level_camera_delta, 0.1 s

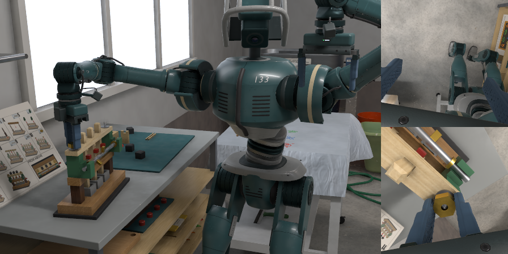R -353 387 1272, 0 100 0, 72 0 -69, 27. L 328 194 1095, 0 100 0, -87 0 50, 110. Base. Camera 613, -1 26 97, 100 2 0

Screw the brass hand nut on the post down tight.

R500499500500524500490 L500500500 B500500500
